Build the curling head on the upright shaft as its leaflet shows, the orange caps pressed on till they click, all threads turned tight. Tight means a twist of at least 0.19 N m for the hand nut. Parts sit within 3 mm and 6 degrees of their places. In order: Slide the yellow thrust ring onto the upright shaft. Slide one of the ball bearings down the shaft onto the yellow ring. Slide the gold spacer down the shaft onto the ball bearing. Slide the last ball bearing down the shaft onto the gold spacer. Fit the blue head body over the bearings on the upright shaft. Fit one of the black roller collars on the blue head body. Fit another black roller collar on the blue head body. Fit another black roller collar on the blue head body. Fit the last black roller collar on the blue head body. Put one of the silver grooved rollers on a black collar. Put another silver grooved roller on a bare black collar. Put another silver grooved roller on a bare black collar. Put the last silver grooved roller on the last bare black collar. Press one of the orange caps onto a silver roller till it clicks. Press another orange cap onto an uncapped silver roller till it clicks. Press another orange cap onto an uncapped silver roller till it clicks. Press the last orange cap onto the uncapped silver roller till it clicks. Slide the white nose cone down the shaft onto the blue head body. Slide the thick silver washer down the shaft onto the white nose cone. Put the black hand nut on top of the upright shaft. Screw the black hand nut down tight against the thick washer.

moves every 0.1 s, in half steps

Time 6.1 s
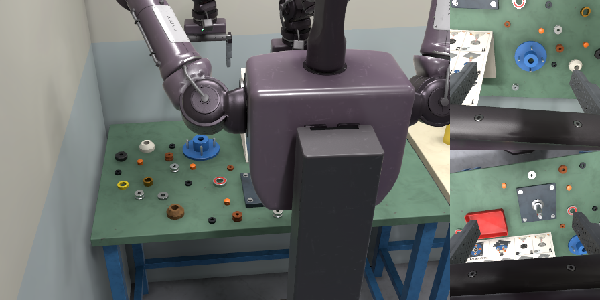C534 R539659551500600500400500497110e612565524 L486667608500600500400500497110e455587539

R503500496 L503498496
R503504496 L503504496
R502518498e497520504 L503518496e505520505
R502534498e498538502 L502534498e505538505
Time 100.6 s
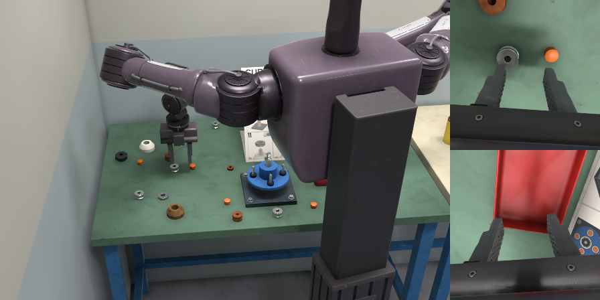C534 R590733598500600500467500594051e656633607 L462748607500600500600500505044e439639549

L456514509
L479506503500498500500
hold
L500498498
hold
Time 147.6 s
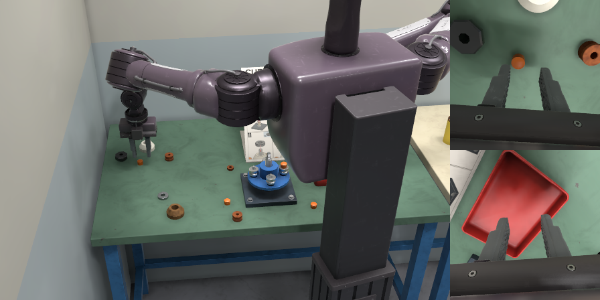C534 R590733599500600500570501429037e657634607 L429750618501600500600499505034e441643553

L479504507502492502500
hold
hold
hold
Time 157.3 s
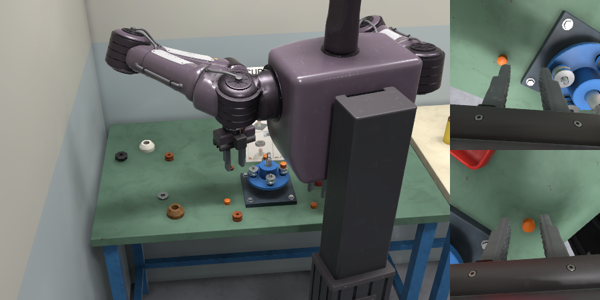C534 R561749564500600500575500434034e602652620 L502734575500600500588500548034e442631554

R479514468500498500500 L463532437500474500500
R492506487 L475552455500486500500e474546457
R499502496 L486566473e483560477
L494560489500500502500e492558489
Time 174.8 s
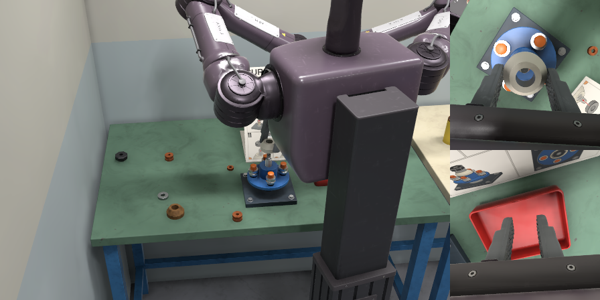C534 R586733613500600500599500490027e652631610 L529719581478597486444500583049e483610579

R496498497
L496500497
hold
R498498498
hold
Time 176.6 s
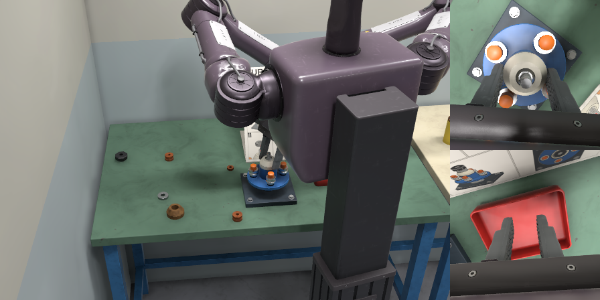C534 R586733613500600500599500490027e651631610 L528733581478597485444500583050e486620584

hold
hold
L498484498e499488496
L498458498e492468487
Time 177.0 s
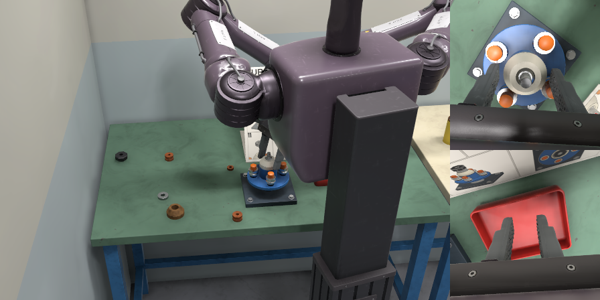C534 R586733613500600500599500490027e651630610 L528732581478596485444500583060e486619583

L488446496e479462478
L471454493e466468474
L448478494500500498494e448480471
L422504494503500494500e425492464
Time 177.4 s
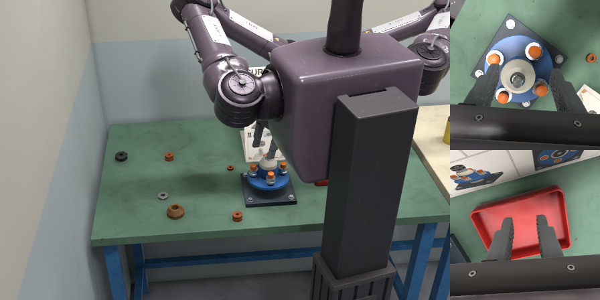C534 R586733613500600500599500490027e651631610 L522723581479597486444500583060e478612577

L404520493506500491500e409502451
L398526492506500491494e404510442
L398526490506500491494e392536428
L400526490508500491500e381562410
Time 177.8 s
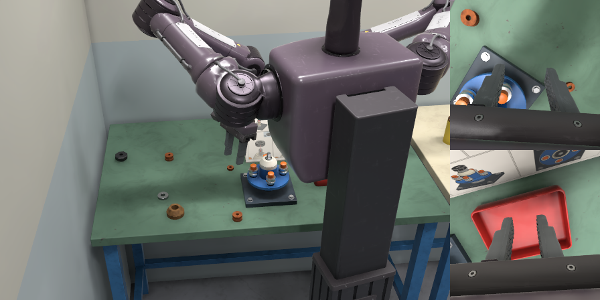C534 R586733613500600500599500490027e652631610 L500728580486598490444501583048e456615564

L399528488508500491500e390572393
L396528489508500491500e412566382
L396526491507500493500e432560380
L398526492507500493500e452560381
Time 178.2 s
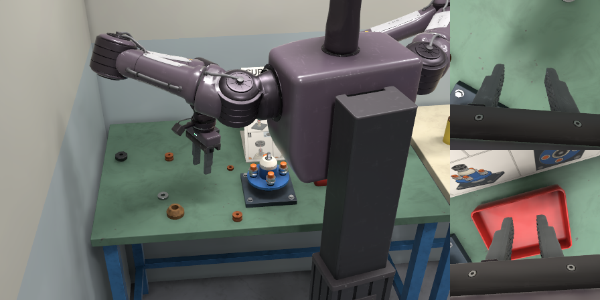C534 R585733613500600500599500490027e652630610 L477734578493600495444500583048e435630537

L400526492506500491500e468558385
L400524492506500491500e483546402
L412528492505500495500e491534430
L436536494504500499500
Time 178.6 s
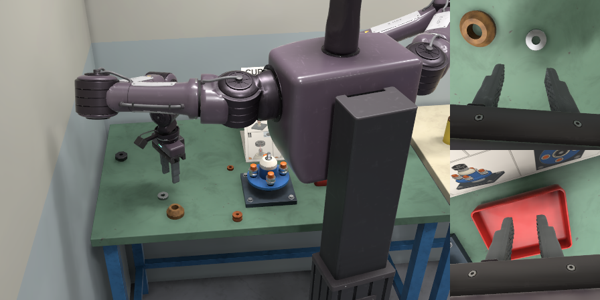C534 R585733613500600500599500490027e652631610 L455741576500600499444501583048e430641515

L460542496
L486544500
L500532500
L502514498
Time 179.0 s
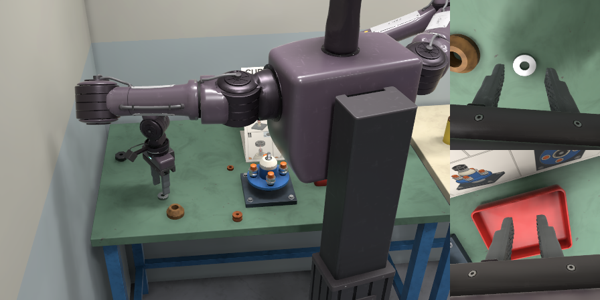C534 R585733613500600500599500490027e651630610 L450750576500600499444500583048e430643515

hold
hold
hold
hold
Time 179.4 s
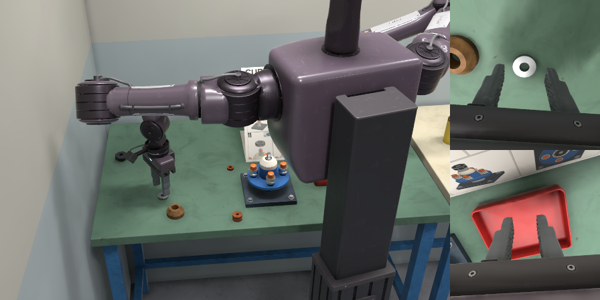C534 R585733613500600500599500490027e651630610 L450750576500600500444500583048e430643515

hold
L504496501
hold
L504498499
hold
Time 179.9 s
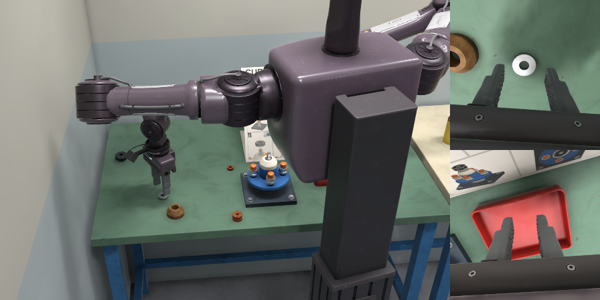C534 R585733613500600500599500490027e651630610 L450750576500600500444500583048e430643516

hold
L502514498
L503530496
L503530496
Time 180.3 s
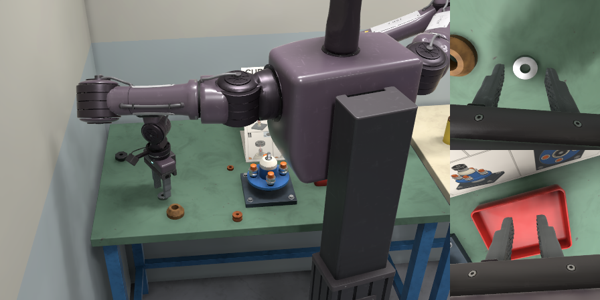C534 R586733613500600500599500490027e651630610 L450754576500600500444500583048e430644517

L502522498500500500494
L500512500
L500504498
L502500498502500500494
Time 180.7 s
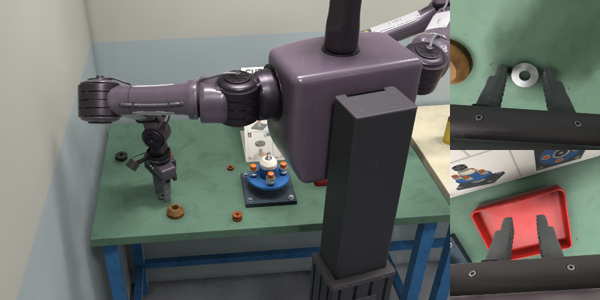C534 R585733613500600500599500490027e651630610 L450757576500600499444500583042e430644519

L502500498502500500494
L502498498500500500494
L500498498500500500494
L502498498500500500494
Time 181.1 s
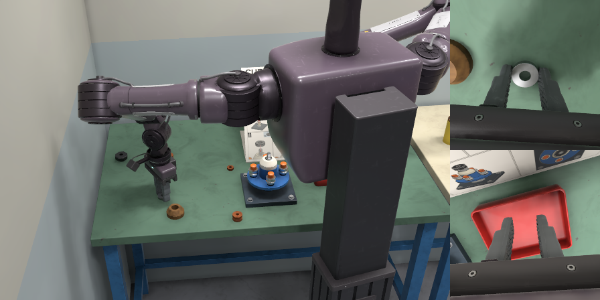C534 R585733613500600500599500490027e651630610 L450758576500600500444500583031e430645519

L502498498
L502498498500500500494
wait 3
L506478499
L516458501
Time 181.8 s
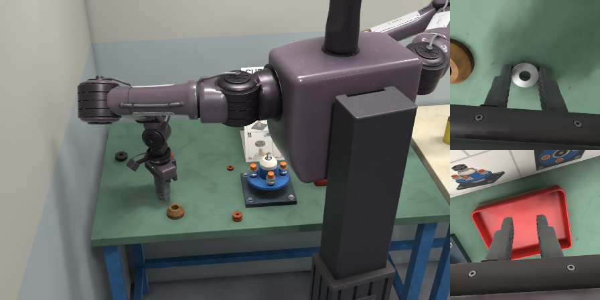C534 R585733613500600500599500490027e651630610 L451756576500600500444500583031e430644518

L540454502
L566458505
L584456507
L594456507
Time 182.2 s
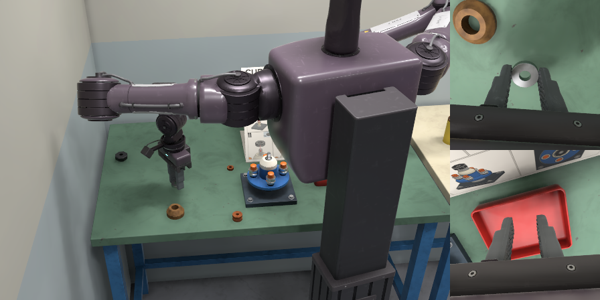C534 R585733613500600500599500490027e651630610 L461747577500600500444500583031e430643521

L596454507
L596454507
L596454507
L596454507e528478588
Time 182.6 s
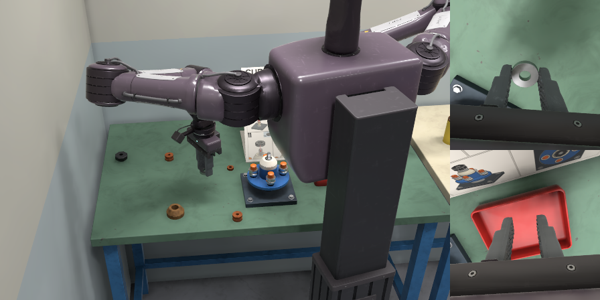C534 R586733613500600500599500490027e651630610 L485736579500600500444500583031e433641535

L596454507e538460593
L596454507e546456592
L596454507e555452588
L596456505e568444584
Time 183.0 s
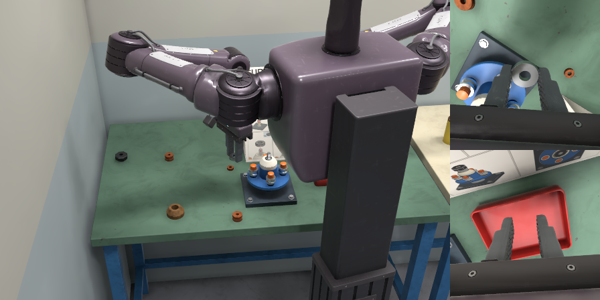C534 R586733613500600500599500490027e651630610 L506726581500600500444500583031e443631556

L594454505e575436573
L592456507e577448563
L578464506e563472549
L560474504e547486534
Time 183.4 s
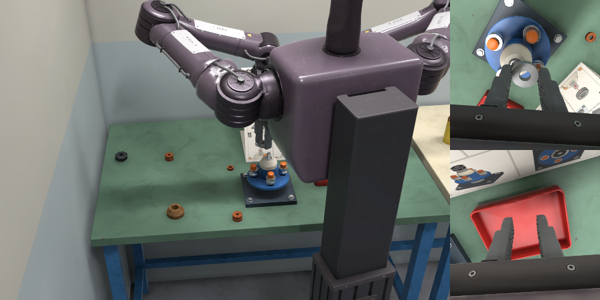C534 R586733613500600500599500490027e651630610 L526717583499600500444500583031e460620570

L534494501
L512510500
L502510498
hold
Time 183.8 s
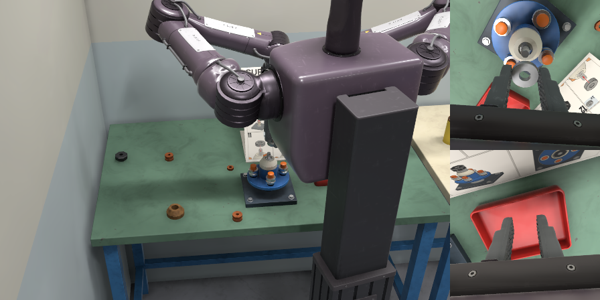C534 R586733613500600500599500490027e651631610 L531717584500600500444500583031e464620573

hold
hold
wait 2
L497500495
hold
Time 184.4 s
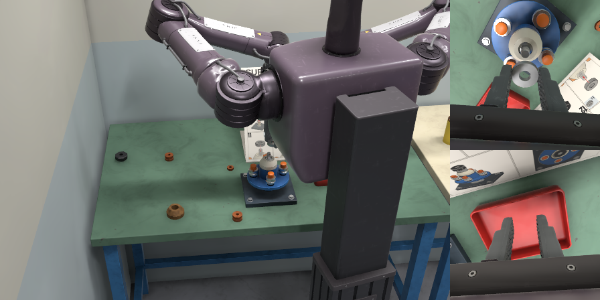C534 R586733613500600500599500490027e652631610 L531717583500600500444500583031e464620573

hold
L498498498
hold
L498500498
L491510491
L486520486
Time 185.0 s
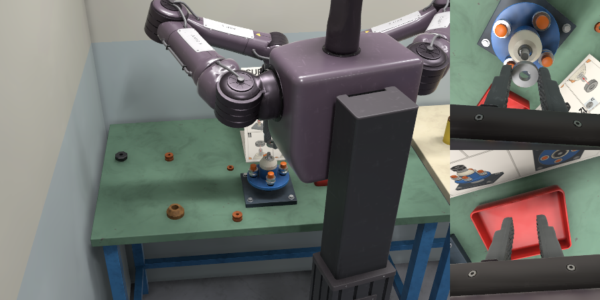C534 R586733613500600500599500490027e652631610 L530718583500600500444500583031e463621573

L486522488
L491520492
L495518495
L498518498
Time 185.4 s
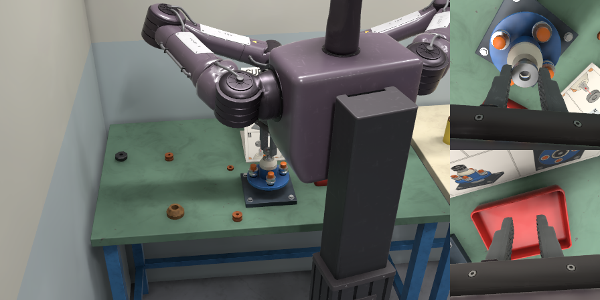C534 R586733613500600500599500490027e651631610 L528723581500600500444500583031e462624573

L500522498
L498524498
L498514498
hold
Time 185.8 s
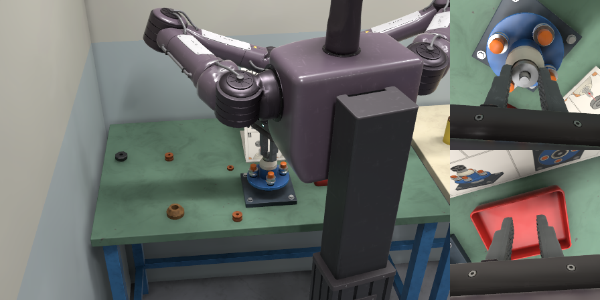C534 R586733613500600500599500490027e652631610 L528728581500600500444500583031e462627574

hold
L498500498500500500510
hold
hold
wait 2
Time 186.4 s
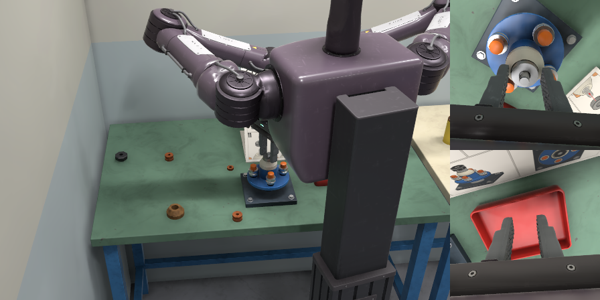C534 R586733613500600500599500490027e651631610 L528728581500600499444500583041e462627574

L501498496
L501494496
L498474498
L492456501500500500518e491466482
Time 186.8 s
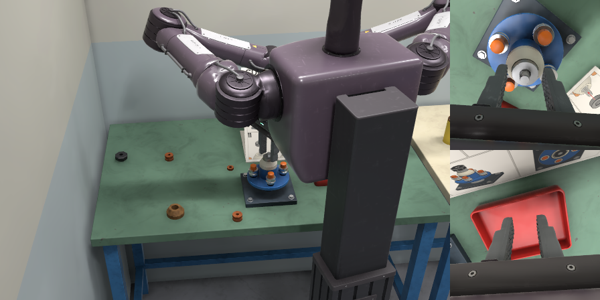C534 R586733613500600500599500490027e651631610 L528725581500600500444500583041e462626573

L475460506500504500500e480466472
L455472513502510502500e467482466
L429488523501518504500e458492459
L408502532499526506500
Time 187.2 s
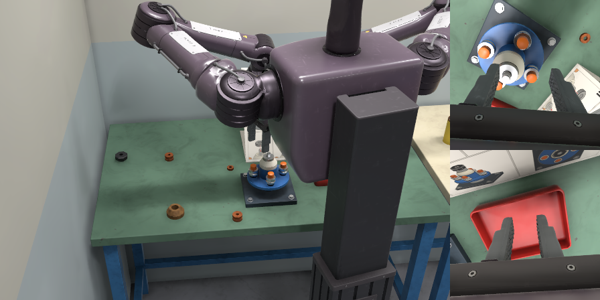C534 R586733613500600500599500490027e651630610 L518719585498600500451499587059e455620566

L402512533499530506500
L404520533501532506500
L406524533501532508500
L406526533501530508500e476506470
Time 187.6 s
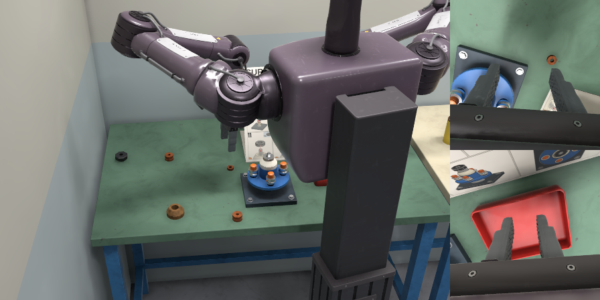C534 R586733613500600500599500490027e651630610 L499723592495600501470498595059e446622556

L406528533503530509500e480506472
L406528533503530509500e478520474
L405528535501530506500e477530476
L406530533501532506500e481532479
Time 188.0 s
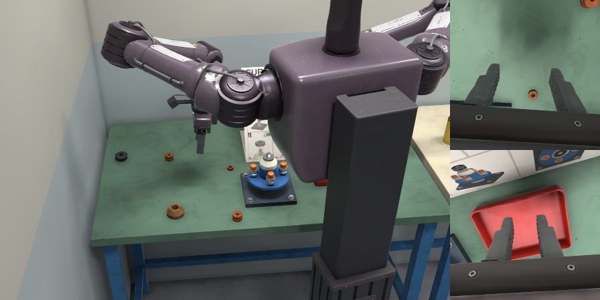C534 R586733613500600500599500490027e652630610 L478729600489599503493496600059e441626549

L407528534501532508500e483534481
L407528534501530508500e483542481
L407528534501530506500e488532486
L406528533503532509500e493530493
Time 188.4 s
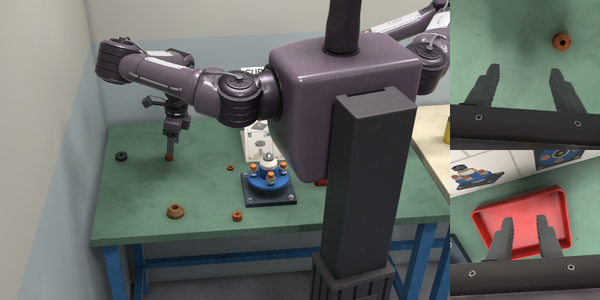C534 R586733613500600500599500490027e652631610 L457736608486599506517497599059e437634545

L407526536503532509500e498526502
L409526536501530506500e501524506
L409526536501530506500e502530511
L409528534501530508500e507522517
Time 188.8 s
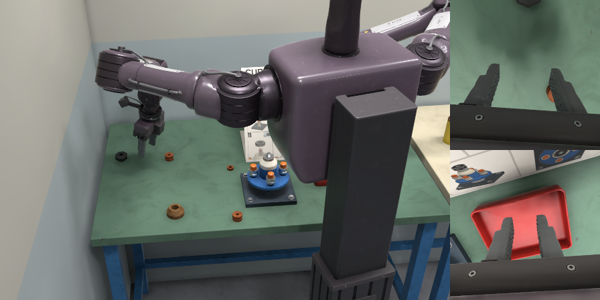C534 R586733613500600500599500490027e652631610 L432743617482598510543498590059e436640545

L411526534503530509500
L420522534503530507500
L439516527501522504500
L461512518501514504500
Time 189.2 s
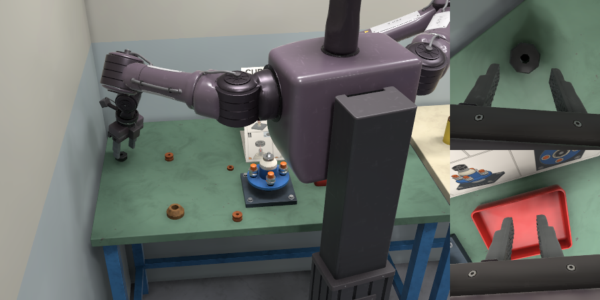C534 R585733613500600500599500490027e652631610 L415749623480597514559500581059e439643550

L482504509502508502500
hold
hold
hold
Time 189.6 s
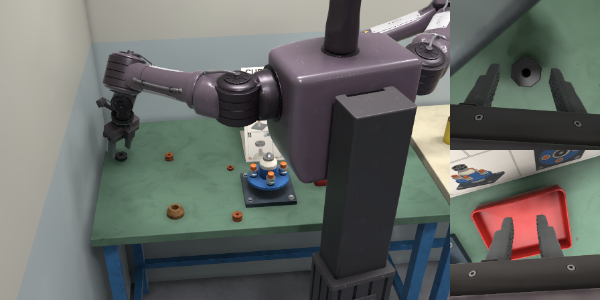C534 R585733613500600500599500490027e652631610 L411750625480597516563500578059e439644551

hold
L504498501
L506498499
hold
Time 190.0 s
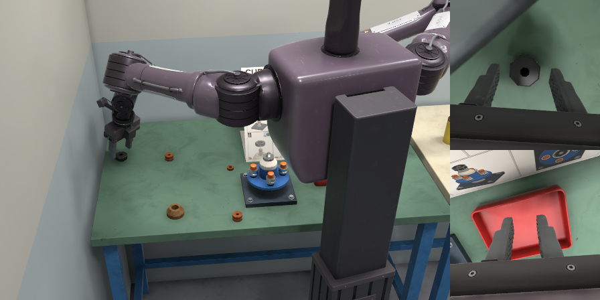C534 R585733613500600500599500490027e652631610 L412750626480597516563500578059e440644551

L502496498
hold
hold
L502514498
L505528497
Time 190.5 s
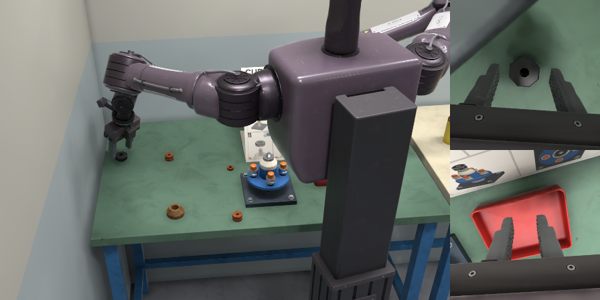C534 R585733613500600500599500490027e652631610 L412750626480597516563500578059e440645552

L505528497
L502518498502500500460
L500510498502500500460
L501504496500500500460
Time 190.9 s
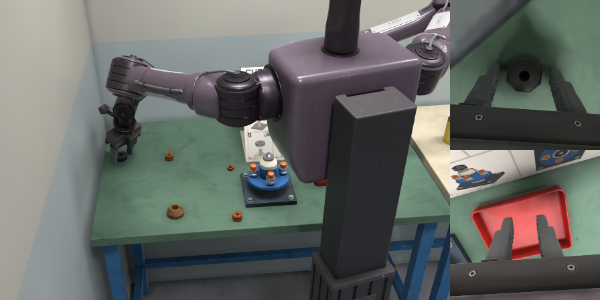C534 R585733613500600500599500490027e652631610 L412756626480597516563500578059e440648553

hold
L502498498500500500460
L502498498500500500490
L502498498500500500490
L502498498500500502490
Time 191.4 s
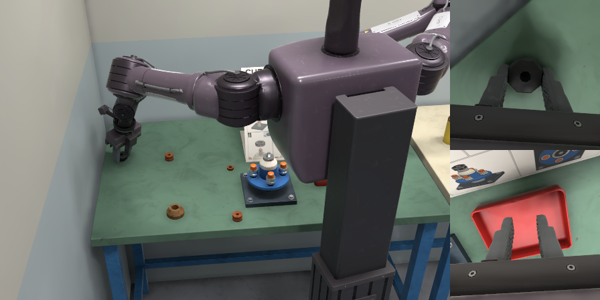C534 R585733613500600500599500490027e652631610 L412757626480597516563500578038e441648553

hold
L502498498500500500500
hold
hold
hold
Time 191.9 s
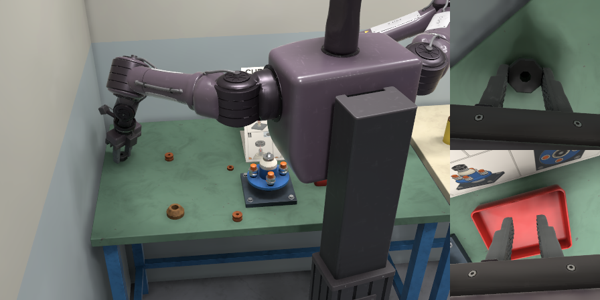C534 R585733613500600500599500490027e652631610 L412757626480597516563500578038e441648553

L507478495
L515460492
L535460485500490500500
L560468477500480500500e491492482
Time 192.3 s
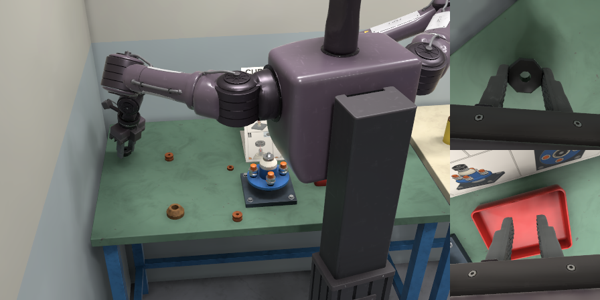C534 R585733613500600500599500490027e652631610 L416751624480597516560500580038e439644549

L577470472500472500500e491498482
L586470469500466500500e497494495
L592470468498464500500
L594470467498464500500
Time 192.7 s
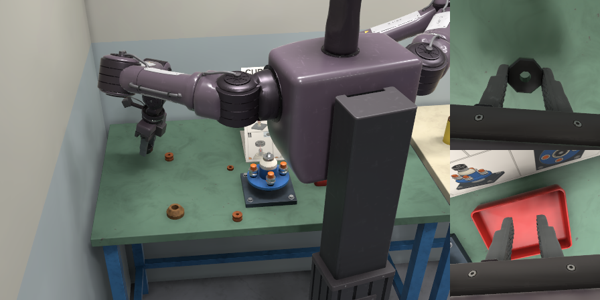C534 R585733613500600500599500490027e652631610 L437744617476597509536500593038e437643546

L593470466500464500500e510488524
L593470466500464500500
L593468466498464500500e522482540
L593470466498464500500e529466547
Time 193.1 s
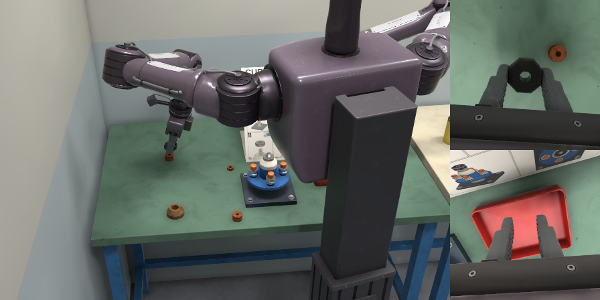C534 R586733613500600500599500490027e652631610 L457737610474597503509499600038e439639551

L594470467498462500500e536456552
L594470467498462500500e546448556
L593470466498464500500e550444553
L593470466500464500500e557442550
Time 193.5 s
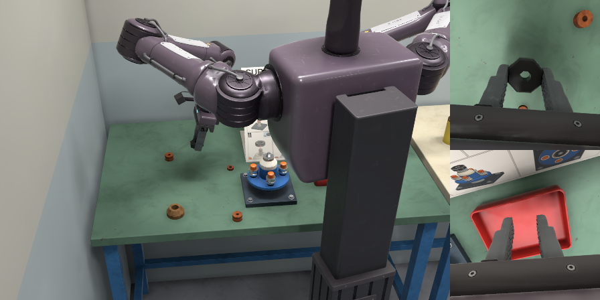C534 R586733613500600500599500490027e651631610 L476731604474597496485500599038e448628561

L593468464500462500500e561446546
L593468466498462500500e560454540
L593470466498464498500e555466533
L593470466498464498500e556470529
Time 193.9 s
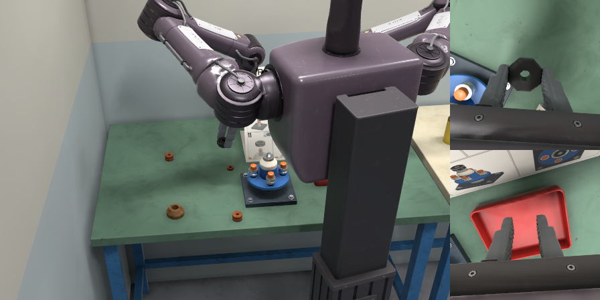C534 R586733613500600500599500490027e651631610 L499724595477597488454500589038e461617570

L593470466500464500500e556476529
L594470467500464500500e557474525
L594470469500464498500e556474519
L590472468498464498500e548486518
